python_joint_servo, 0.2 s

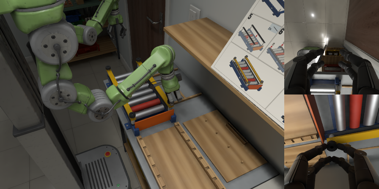R joints -6 -13 40 93 126 135 54, 491 -170 123, 23 -4 -97, 18 98 0, 23, tips 19 -18 147, 18 20 146, -18 6 142, -18 -6 142. L joints 40 7 41 69 71 -160 -149, 433 493 151, 0 0 -100, 100 0 0, 39, tips 18 28 146, 18 -28 147, -18 -28 147, -18 27 147. Torso joints 781. Base. Camera 118 -758 799, 25 69 -68, 92 -39 -5
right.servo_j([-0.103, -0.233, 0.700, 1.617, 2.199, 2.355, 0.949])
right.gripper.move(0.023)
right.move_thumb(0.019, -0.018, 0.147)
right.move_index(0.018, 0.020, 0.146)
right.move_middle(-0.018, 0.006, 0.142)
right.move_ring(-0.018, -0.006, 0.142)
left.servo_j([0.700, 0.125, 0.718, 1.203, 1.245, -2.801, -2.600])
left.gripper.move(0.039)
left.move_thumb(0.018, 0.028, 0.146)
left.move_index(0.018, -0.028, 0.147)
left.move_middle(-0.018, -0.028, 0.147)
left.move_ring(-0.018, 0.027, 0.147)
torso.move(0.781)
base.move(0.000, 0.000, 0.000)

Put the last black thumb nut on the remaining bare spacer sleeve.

right.servo_j([-0.104, -0.232, 0.692, 1.619, 2.206, 2.345, 0.957])
right.gripper.move(0.008)
right.move_thumb(0.019, -0.004, 0.141)
right.move_index(0.018, -0.001, 0.139)
right.move_middle(-0.018, 0.001, 0.140)
right.move_ring(-0.018, 0.000, 0.139)
left.gripper.move(0.040)
left.move_ring(-0.018, 0.027, 0.146)
